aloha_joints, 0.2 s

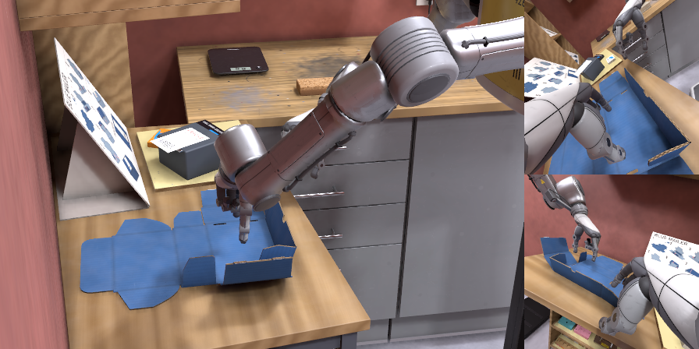R joints 1 38 -40 133 -3 -55 63, 497 -139 89, 26 39 -88, 95 6 31, 42, tips 12 11 133, 17 92 135, 7 47 79, -11 43 71. L joints 92 32 -130 70 4 35 76, 668 32 88, 0 1 -100, 5 100 1, 51, tips 11 -5 134, 16 -97 136, 7 -47 80, -11 -43 72. Torso joints 863. Base. Camera 985 1333 911, -23 -85 -47, -96 27 -1
[1.609, 0.566, -2.277, 1.221, 0.076, 0.617, 1.322, 0.49, 0.011, -0.005, 0.134, 0.016, -0.097, 0.136, 0.007, -0.047, 0.080, -0.011, -0.043, 0.072, 0.025, 0.671, -0.707, 2.322, -0.055, -0.962, 1.091, 0.41, 0.012, 0.011, 0.133, 0.017, 0.092, 0.135, 0.007, 0.047, 0.079, -0.011, 0.043, 0.071, 0.863, 0.000, 0.000, 0.000]

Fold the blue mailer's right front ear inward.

[1.548, 0.533, -2.266, 1.182, 0.077, 0.594, 1.296, 0.59, 0.010, 0.003, 0.134, 0.016, -0.105, 0.136, 0.007, -0.047, 0.080, -0.011, -0.043, 0.071, -0.102, 0.565, -0.685, 2.289, -0.223, -0.915, 1.138, 0.44, 0.012, 0.008, 0.133, 0.016, 0.094, 0.135, 0.007, 0.047, 0.081, -0.011, 0.044, 0.071, 0.863, 0.000, 0.000, 0.000]
